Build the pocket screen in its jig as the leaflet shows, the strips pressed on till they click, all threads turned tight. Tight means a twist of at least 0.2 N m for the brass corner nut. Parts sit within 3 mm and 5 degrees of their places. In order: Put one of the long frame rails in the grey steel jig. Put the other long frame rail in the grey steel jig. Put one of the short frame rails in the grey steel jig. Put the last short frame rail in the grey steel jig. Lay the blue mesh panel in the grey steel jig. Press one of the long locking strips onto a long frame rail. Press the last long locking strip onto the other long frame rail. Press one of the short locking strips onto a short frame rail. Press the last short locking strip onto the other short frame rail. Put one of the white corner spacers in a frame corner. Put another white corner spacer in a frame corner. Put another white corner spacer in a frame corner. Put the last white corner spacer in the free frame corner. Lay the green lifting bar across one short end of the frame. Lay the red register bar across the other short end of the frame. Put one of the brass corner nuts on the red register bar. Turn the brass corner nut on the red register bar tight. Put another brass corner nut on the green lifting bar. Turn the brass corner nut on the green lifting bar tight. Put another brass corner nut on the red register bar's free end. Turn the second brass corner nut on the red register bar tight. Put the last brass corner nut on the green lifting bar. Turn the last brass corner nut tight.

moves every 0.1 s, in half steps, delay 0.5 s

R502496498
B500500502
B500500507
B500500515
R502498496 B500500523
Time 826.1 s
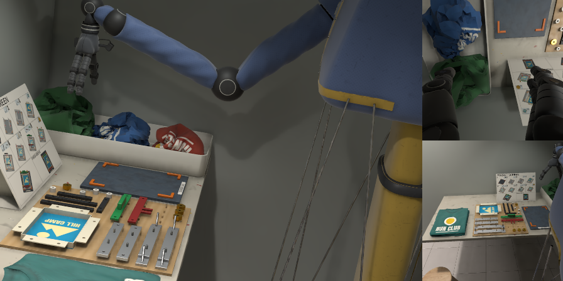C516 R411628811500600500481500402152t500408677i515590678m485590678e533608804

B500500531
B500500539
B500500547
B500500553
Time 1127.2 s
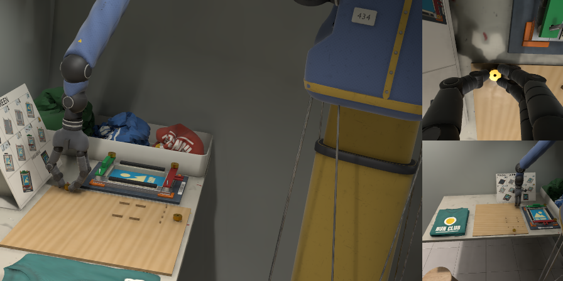C516 R417688732500600500599500489014t500483676i515519677m485520678e447515792

R545416511500458494500
R569424515500434496500e519462545
R585442518500416498500e519468541
R594462520500408498500e516474531
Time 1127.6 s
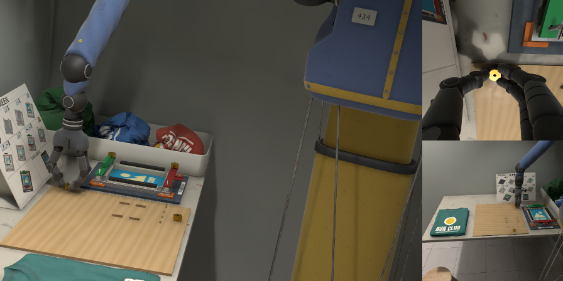C516 R417685732500600500600500490014t500482676i515519677m485519678e448512795

R594474522502406498500
R596484520502404498500
R596488520500406500500
R598492522500406500500
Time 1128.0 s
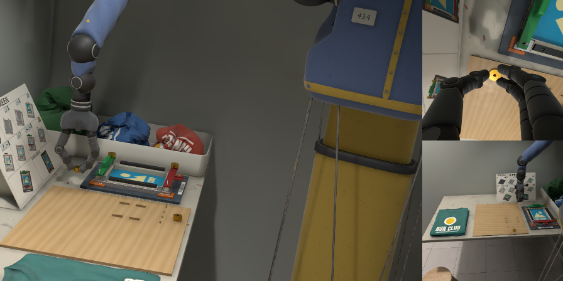C516 R427670734502600501597498526014t500482676i515519677m485519678e453503805

R596494522500406498500e507490512
R596496522500406498500
R596498522500406498500
R596498524500406498500
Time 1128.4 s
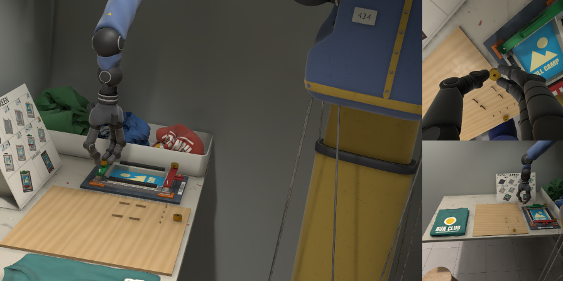C516 R447666738501600503558497581014t500482676i515519677m485519678e455498809

R596498522500406498500
R592500522500408500500
R587504518500414500500e496506494
R575510517500426500500e496516494
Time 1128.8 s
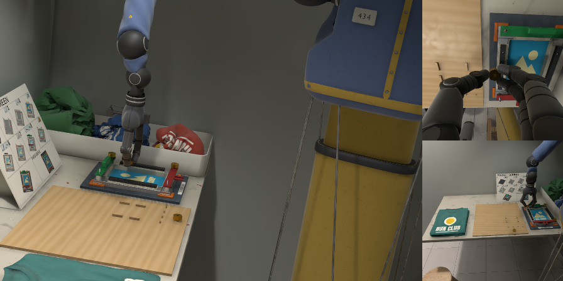C516 R466665743499600503495497600014t500482676i515519677m485519678e456496810

R561518514500442498500
R537528510500464498500
R518530505500484498500
R506520500500494500500
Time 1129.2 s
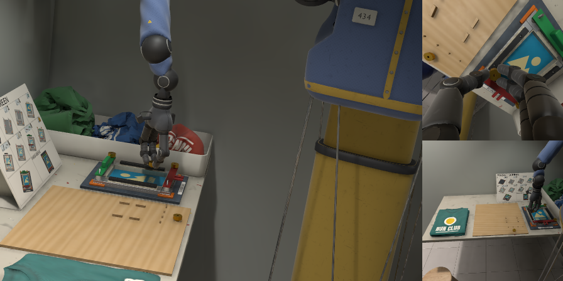C516 R485665747497600503434496575014t500482676i515519677m485519678e455496809

R504506500
hold
hold
R502498500
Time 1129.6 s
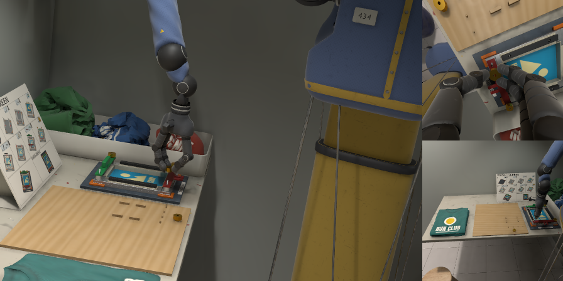C516 R495670750497600502412497547014t500482676i515519677m485519678e453501806

R500500494
R499502490
R499502490
R499504490
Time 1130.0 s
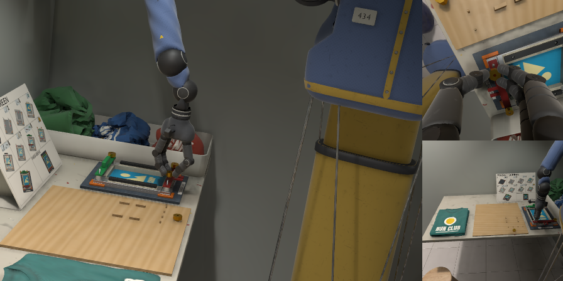C516 R495672749497600502411497545014t500482676i515519677m485519678e453502805

R499504492
R502508496
R504508500
R504510502
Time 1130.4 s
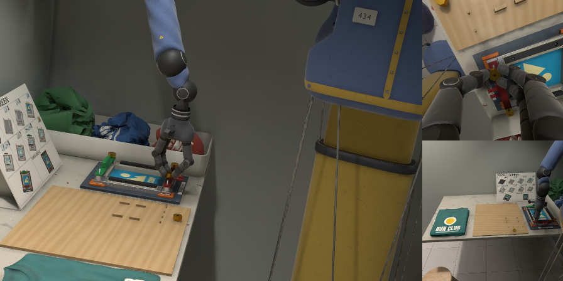C516 R495673748497600502411497545014t500482676i515519677m485519678e452503804

R502508502
R502510502
R502508502
R502508500
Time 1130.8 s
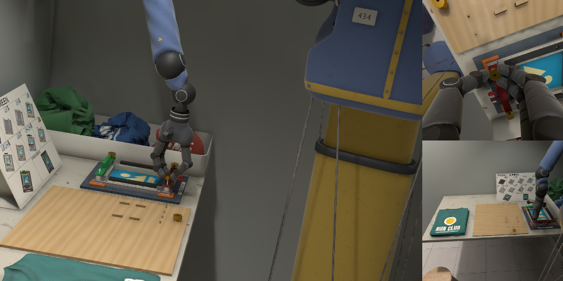C516 R494675747497600502411497545014t500482676i515519677m485519678e451505802

R502496500
hold
hold
hold
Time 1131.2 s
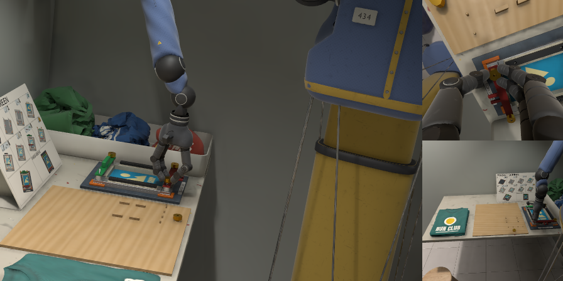C516 R495677747497600502411497545014t500482676i515519677m485519678e451507801

hold
hold
R502496500498540498500
R500496498496582496500
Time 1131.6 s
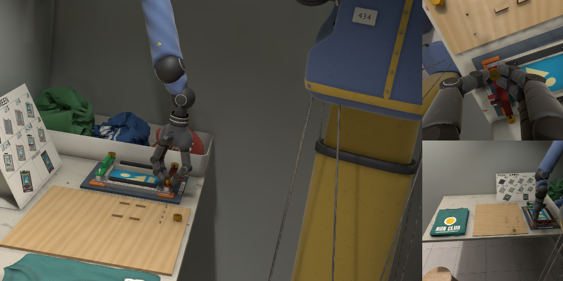C516 R494678747497600502411497545014t500482676i515518677m485519677e451507801

R498496498496600496500
R498496498498598498500
R498496500498598500500
R498496500500600502500
R498496500500602500500
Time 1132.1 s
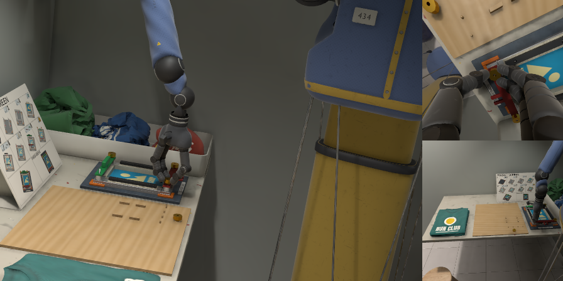C516 R494678747499600501427499568014t500482676i515518677m485519677e451506802

R498496502500602500500e502498506
R498496504500600500500
R498496504500602500500
R498498504500602500500
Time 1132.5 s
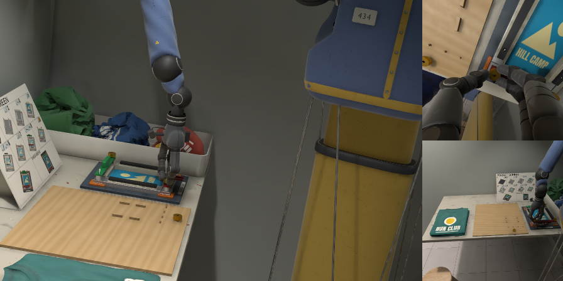C516 R493677746500600500489500599014t500482676i515518677m485519677e451505802

R498496504500602502500
R498496504500602502500e505500512
R500498506500602500500
R500496506500600500500
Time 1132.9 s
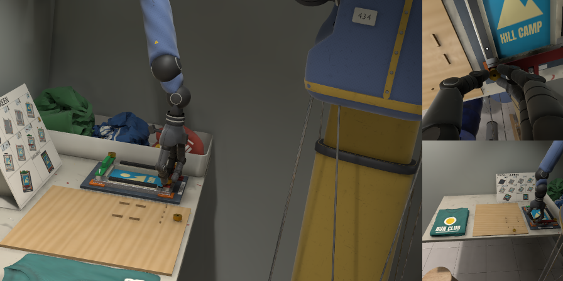C516 R493678747500600500558500581014t500482676i515518677m485519677e452505803

R502496506500600500500
R502498504500602500500
R502498504500602500500
R504496504500602500500
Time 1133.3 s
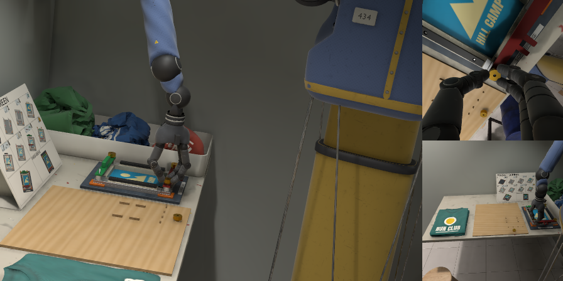C516 R492678747500600500598500521014t500482676i515518677m485519677e452505804

R504496504500602500500
R506498504500602500500
R506498502500600500500
R506496502500600500500e502504506
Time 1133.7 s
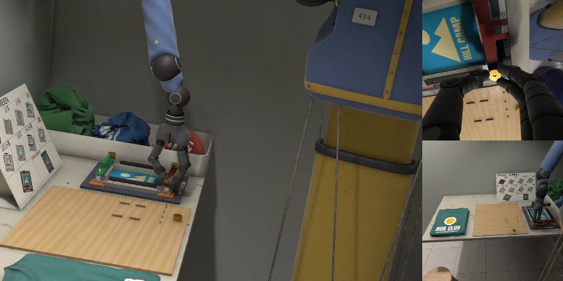C516 R493678748500600500587500451014t500482676i515518677m485519677e452504804

R506496502500598500500
R506498500500598500500
R506498500500598500500
R506496498500598500500
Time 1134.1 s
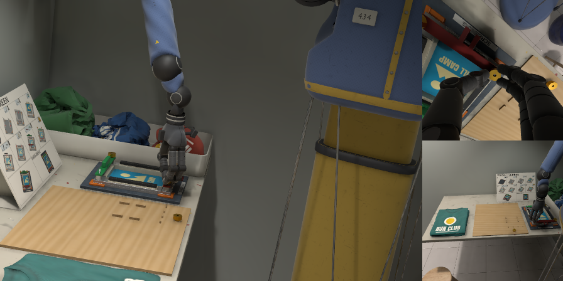C516 R493678749500600500532500405014t500482676i515518677m485519677e452504804

R506496498500596500500
R506498498500596500500t500508497i500494498m500493498
R504498496500598500500t500503499i500497499m500497499e500504502
R504496496500598500500t500499500i500501500m500501500
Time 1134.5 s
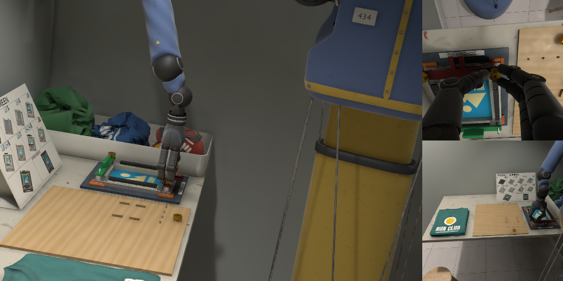C516 R494678749500600500462500407014t500482676i515518677m485519677e452505804

R504498496500584500500t500498500i500502500m500502500
R504498500500548500500t500497500i500504500m500503500
Rm500502500
hold
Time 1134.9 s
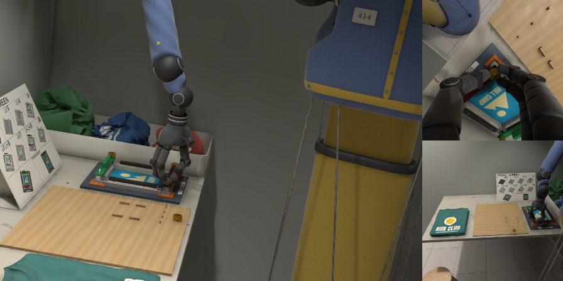C516 R495678748500600500412500453014t500482676i515518677m485519678e452505804

hold
R502498502500460500500
R502498504500420500500m500499500
R500498504500402500500t500499500
